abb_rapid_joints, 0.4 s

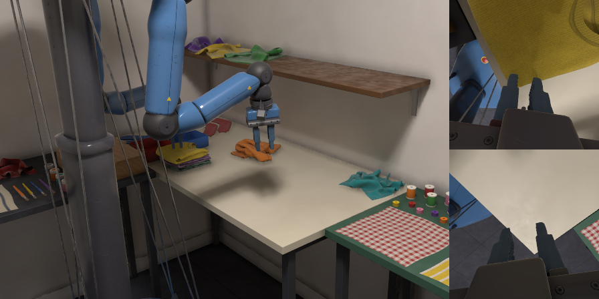R joints 20 -18 131 3 -109 -69, 315 -290 232, 8 2 -100, 76 -64 5, 32. L joints -3 -11 103 0 -91 54, 375 201 111, 3 -1 -100, 78 -63 3, 18. Torso joints 816. Base. Camera -813 -1255 766, 66 67 -34, 70 -72 -5
T_ROB_R: MoveAbsJ [19.9,-18.0,131.1,2.6,-108.8,-68.9], vmax, fine, tool0;
T_ROB_R: g_MoveTo 31.6;
T_ROB_L: MoveAbsJ [-2.7,-10.7,103.3,0.2,-90.6,54.0], vmax, fine, tool0;
T_ROB_L: g_MoveTo 18.0;
Set_torso [816.4];
Set_base [0.0,0.0,0.0];

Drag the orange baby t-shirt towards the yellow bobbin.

T_ROB_L: MoveAbsJ [-3.5,-9.1,102.4,0.3,-91.4,51.9], vmax, fine, tool0;
T_ROB_L: g_MoveTo 58.0;
Set_base [-0.2,0.1,0.0];
